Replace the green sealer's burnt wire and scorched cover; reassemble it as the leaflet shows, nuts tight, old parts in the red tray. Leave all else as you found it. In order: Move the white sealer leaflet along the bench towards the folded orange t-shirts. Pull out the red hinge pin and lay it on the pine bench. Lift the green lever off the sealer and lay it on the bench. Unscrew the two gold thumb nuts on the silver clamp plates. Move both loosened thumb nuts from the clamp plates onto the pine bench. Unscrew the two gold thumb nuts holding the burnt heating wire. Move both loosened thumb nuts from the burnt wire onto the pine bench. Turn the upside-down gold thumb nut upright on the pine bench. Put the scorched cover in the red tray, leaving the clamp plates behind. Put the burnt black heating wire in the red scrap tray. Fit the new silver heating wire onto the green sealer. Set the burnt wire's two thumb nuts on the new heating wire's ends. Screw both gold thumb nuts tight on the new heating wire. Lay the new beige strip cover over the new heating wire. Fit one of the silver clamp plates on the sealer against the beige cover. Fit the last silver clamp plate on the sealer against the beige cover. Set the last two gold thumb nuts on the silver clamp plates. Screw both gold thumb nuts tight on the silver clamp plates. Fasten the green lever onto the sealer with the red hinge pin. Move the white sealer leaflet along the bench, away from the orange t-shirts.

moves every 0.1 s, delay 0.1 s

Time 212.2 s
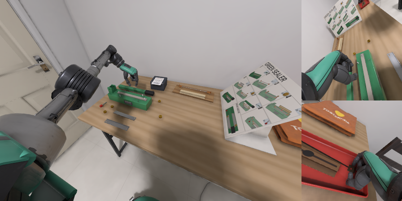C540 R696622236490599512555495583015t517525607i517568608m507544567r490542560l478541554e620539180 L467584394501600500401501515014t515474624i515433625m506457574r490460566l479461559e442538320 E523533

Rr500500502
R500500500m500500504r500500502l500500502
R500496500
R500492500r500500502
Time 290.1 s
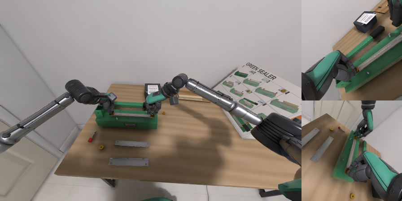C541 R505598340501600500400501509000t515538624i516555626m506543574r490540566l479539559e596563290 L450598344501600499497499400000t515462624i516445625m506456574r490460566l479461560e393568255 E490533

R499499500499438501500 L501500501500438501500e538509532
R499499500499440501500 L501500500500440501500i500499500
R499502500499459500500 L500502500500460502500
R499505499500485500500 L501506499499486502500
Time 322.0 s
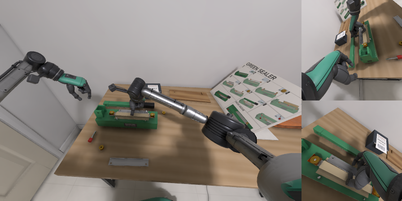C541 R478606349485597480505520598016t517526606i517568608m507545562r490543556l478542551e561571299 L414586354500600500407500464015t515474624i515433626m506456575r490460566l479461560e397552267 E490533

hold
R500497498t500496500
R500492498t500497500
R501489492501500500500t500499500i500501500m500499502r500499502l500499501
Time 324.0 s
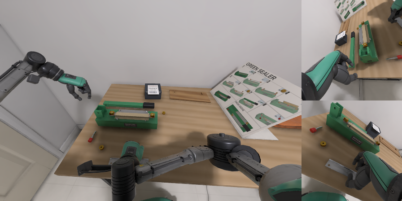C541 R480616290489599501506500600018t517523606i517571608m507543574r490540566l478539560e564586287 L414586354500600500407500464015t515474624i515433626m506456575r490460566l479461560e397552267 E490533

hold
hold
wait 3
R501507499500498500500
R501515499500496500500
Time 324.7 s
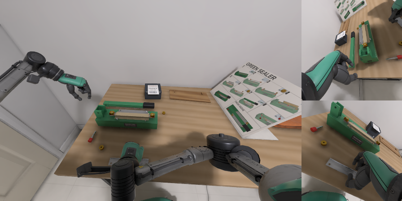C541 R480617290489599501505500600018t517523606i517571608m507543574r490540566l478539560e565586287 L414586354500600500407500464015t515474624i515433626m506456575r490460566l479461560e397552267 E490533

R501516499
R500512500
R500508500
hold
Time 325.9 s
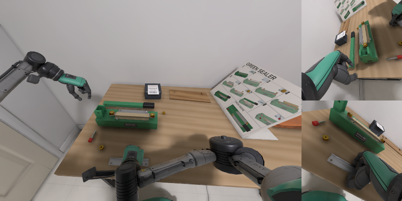C541 R480623289489599500502500600017t517524606i517570607m507543574r490540566l478539560e567587286 L414586354500600500407500464015t515474624i515433626m506456575r490460566l479461560e397552267 E490533

Rt500499500i500495500
Ri500499499
Rt500502499i501497499m500500498r500501498l501501498
R500498500t500504498m500500497r500500497
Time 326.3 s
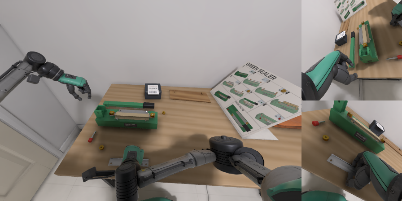C541 R480623289489599500502500600013t517526606i518565607m507543574r490540565l479539559e567587286 L414586354500600500407500464015t515474624i515433626m506456575r490460566l479461560e397552267 E490533

R500494500t500505498i500496499m500500497l501501497
R500490501i500495499m500500497r500500497e499495505
R500489503m500500497r500500497l500500498
R499488510501500500500t500504498m500500497r500500497l500500498
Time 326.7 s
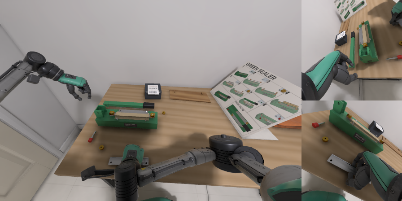C541 R480620290489599500502500600012t517527606i517565608m507543570r490540562l479540556e566586286 L414586354500600500407500464015t515474624i515433626m506456575r490460566l479461560e397552267 E490533

R499486519503500500500m500500497r500500497l500500498
R498484529504500500500
R498482537505501499500t500504498m500500497r500501497l500501498
R498480541505501499500e500484513
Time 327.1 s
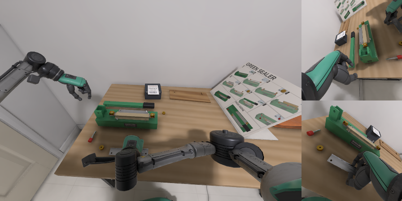C541 R479615299489599504502496600012t517527607i517565608m507543567r490540559l479540554e566583289 L414586354500600500407500464015t515474624i515433626m506456575r490460566l479461560e397552267 E490533

R497479542506501500500e500483514
R498479542506501500500i501494498m500501498r499501499l500501498e501484512
R498479542506501500500e500486511
R498480542506501500500e499485510
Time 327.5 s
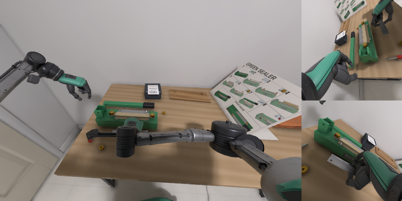C541 R478605319490599513504487599012t517527607i517565608m507544564r490541557l478542551e566575295 L414586354500600500407500464015t515474624i515433626m506456575r490460566l479461560e397552267 E490533

R498482542505501499500m500501499r500501499
R498487536505500500500
R498497525504500500500
R500503514
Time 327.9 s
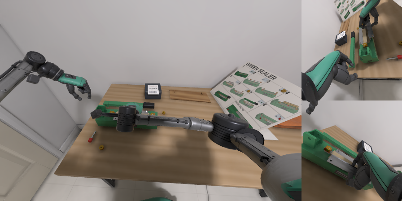C541 R477600333491598519504481598013t517527607i517565608m507545563r490542556l478542551e565571298 L414586354500600500407500464015t515474624i515433626m506456575r490460566l479461560e397552267 E490533

R500502506
R500500502
hold
hold
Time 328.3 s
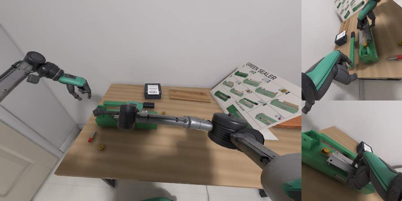C541 R477601336491598520505480598013t517527607i517565608m507545563r490542556l478542551e565571298 L414586354500600500407500464015t515474624i515433626m506456575r490460566l479461560e397552267 E490533

hold
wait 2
R500502499
R501504499500500501500
R501504499
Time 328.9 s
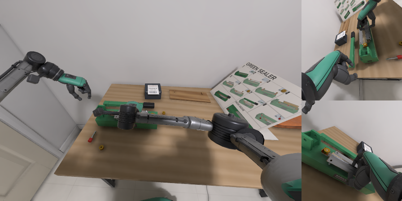C541 R477601336491598520505480598013t517527607i517565608m507545563r490542556l478542551e565571298 L414586354500600500407500464015t515474624i515433626m506456575r490460566l479461560e397552267 E490533

R501503500
R500502500
R500502500
R500502499
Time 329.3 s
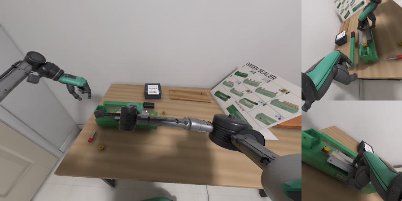C541 R477603336491597520505480598013t517527607i517565608m507545563r490542556l478542551e566572297 L414586354500600500407500464015t515474624i515433626m506456575r490460566l479461560e397552267 E490533

R500502499500500501500
R500502500501500502500
R500502500501500502500
R501501500
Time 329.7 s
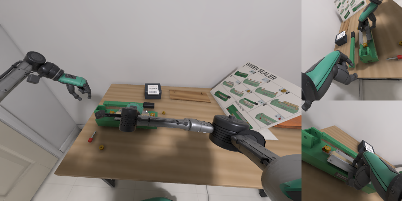C541 R477604336489597521505480598013t517527607i517565608m507545563r490542556l478542551e567573297 L414586354500600500407500464015t515474624i515433626m506456575r490460566l479461560e397552267 E490533

R501500500500500501500
R500500500
hold
hold
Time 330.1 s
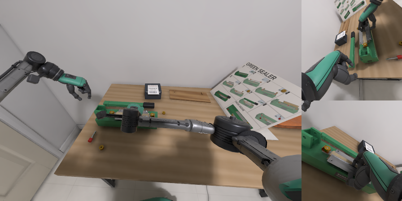C541 R477605336488597521505480598013t517527607i517565608m507545563r490542556l478542551e567573297 L414586354500600500407500464015t515474624i515433626m506456575r490460566l479461560e397552267 E490533

hold
hold
R500500499
R500502499
hold
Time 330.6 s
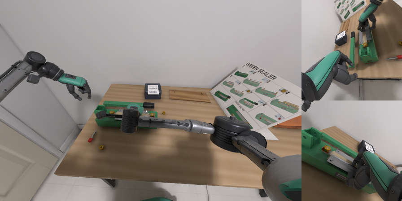C541 R477605336488597521505480598013t517527607i517565608m507545563r490542556l478542551e567573296 L414586354500600500407500464015t515474624i515433626m506456575r490460566l479461560e397552267 E490533

R500502500
R500502500500500501500
hold
hold
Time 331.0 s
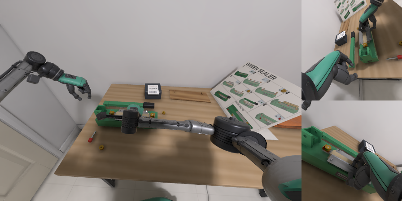C541 R477606336487597521505480598013t517527607i517565608m507545563r490542556l478542551e567574296 L414586354500600500407500464015t515474624i515433626m506456575r490460566l479461560e397552267 E490533

R500500500
hold
hold
hold
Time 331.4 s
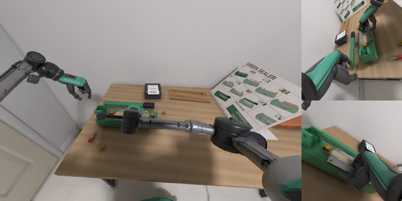C541 R477606336487597521505480598013t517527607i517565608m507545563r490542556l478542551e567574296 L414586354500600500407500464015t515474624i515433626m506456575r490460566l479461560e397552267 E490533

Rt500502499i501497499
Rt501500500i500499500
Rt500499500i500501500
R500500500t500498500i500502500
Rt499497500i499503500
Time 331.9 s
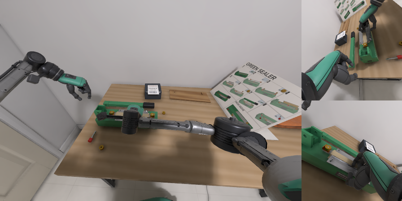C541 R477606336487597521505480598013t518527607i518565608m507545563r490542556l478542551e567574296 L414586354500600500407500464015t515474624i515433626m506456575r490460566l479461560e397552267 E490533

Ri499503500
Ri499503500
hold
R500497500
R500490500e500494504
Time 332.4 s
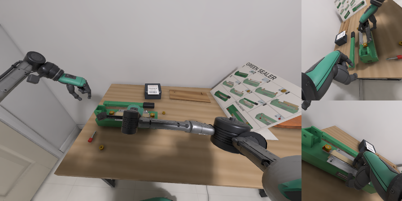C541 R477606336487597521505480598018t517524607i517569608m507545563r490542556l478542551e567574296 L414586354500600500407500464015t515474624i515433626m506456575r490460566l479461560e397552267 E490533

R500485500m500499503r500499502l500499502
R500485499m500498507r500499504l500499503
R500488499t500501500m500498507l501498506
Rm500499507r500499506
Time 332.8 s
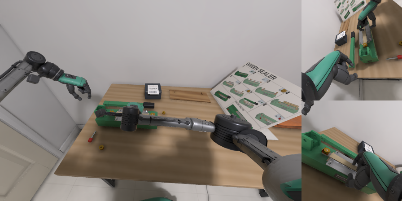C541 R477601336487597521505480598017t517524607i517570608m507543567r490541559l478541553e567571298 L414586354500600500407500464015t515474624i515433626m506456575r490460566l479461560e397552267 E490533

Rt500501499m500500505l500500503
Rr500499505l500500502
Rr500500502l500500502
Rt500499501i500501502
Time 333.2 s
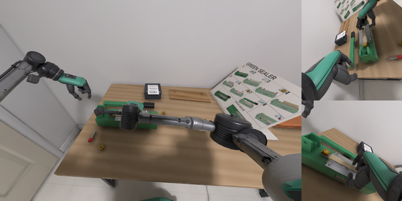C541 R477600336487597521505480598016t517525606i517570608m507543573r490540564l478540557e567571298 L414586354500600500407500464015t515474624i515433626m506456575r490460566l479461560e397552267 E490533

Rt501494509i499508510m500500501
Rt501481517i498521517
Rt500470516i499529514r500500501
Rt500471508i500523506
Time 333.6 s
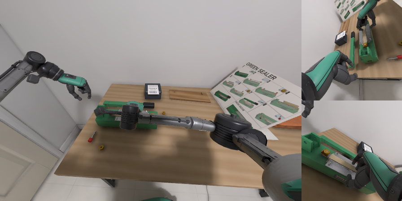C541 R477600336487597521505480598028t518518616i515579619m507543574r490540565l478540559e567571298 L414586354500600500407500464015t515474624i515433626m506456575r490460566l479461560e397552267 E490533

Rt498481500i501514498l501499501
Rt498491498i500506498
hold
hold
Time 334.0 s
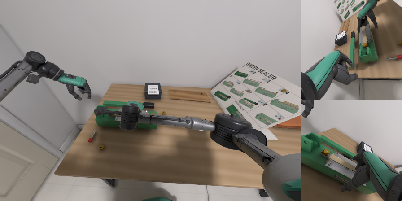C541 R477600336487597521505480598068t516489623i515602625m507543574r490540566l479539560e567571298 L414586354500600500407500464015t515474624i515433626m506456575r490460566l479461560e397552267 E490533

hold
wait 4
R510497506499490498500t500511502i500494501 L507502489500502500500t500501500i500499500
R521494512499480497500t500516502i500489501 L514503478500505500500e485508481
R530490516499473496500t500515501i500489500 L520505468500508500500
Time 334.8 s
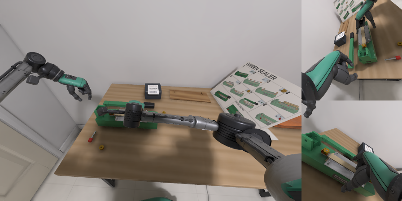C541 R480600337487597519496480598062t516493624i515599626m507543574r490540566l479539560e570571297 L416586351500600500406500466015t515474624i515432626m506456575r490460566l479461560e396553266 E490533

R533489516499470495500t500511500 L523505463500509500500
R533489517498468495500t500509499i500493499e549472488 L524509461500509499500
R531491516498468495500t500512500i500489500e541472488 L523512462500509499500
R530493517499471496500t500512500i500487500e532476488 L523515463499509499500
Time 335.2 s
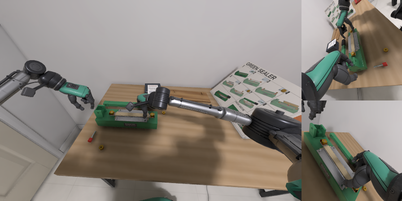C541 R494596344489599511449485585038t516510624i515585625m507543574r490540566l479539560e594559293 L426590335500600501402500479016t515475624i515432626m506456575r490460566l479461560e387558253 E490533

R529498516499473497500t500511500i500488500 L523518463499509499500
R530504517499474497500t500509500i500488500 L523519464499509499500
R530510516498473496500t500508500i500495500 L522519464499509499500
R530514517498471496500t500502500i500495500 L522519464500509500500
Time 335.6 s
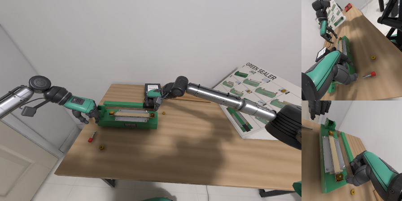C541 R505597350491599506423490563021t515522625i515572625m507543574r490540566l479539560e600554290 L435597322500600500400500490016t515475624i515432626m506456575r490460566l479461560e384561246 E490533

R531517518499469495500t500503500 L521519465500508500500
R531519517499468495500t500502499i500495499m500500499r500500499l500500499 L520519467499508499500
R529518515499469495500t500501500i500499500m500501500r500501500l500501500 L518519471499507499500
R522515511499476497500t500503499i500497499r500500499 L511520481500505500500
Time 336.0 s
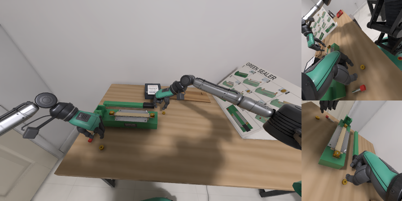C541 R518604357497600501403497525015t516525624i515568625m507543574r490540566l479539559e599554291 L443605308500600500400500502016t515475624i515432626m506456575r490460566l479461560e382562238 E490533

R514512507499484498500t499500500i500501500r500500501 L505519492
R507510504t500503499i500497499r500500499l500500499 L501512498
R503510502500498499500t500507499i501494499m500500497r500500497l500500497 L501505499
R502509500i501493499
